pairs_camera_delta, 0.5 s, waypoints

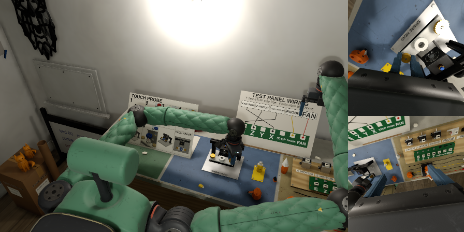R 610 -2 1153, 5 80 60, 92 20 -34, 110. L 287 219 1337, 5 80 60, -14 -59 80, 23. Base. Camera 1078, -5 -80 -60

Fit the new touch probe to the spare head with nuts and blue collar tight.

R: position x=+0 y=+0 z=+0 | L: position x=+0 y=+1 z=-1 rotation rx=-1.4 ry=-21.4 rz=-15.6 grip=+15 | base forward=+0 left=+0 turn_left=+0.0
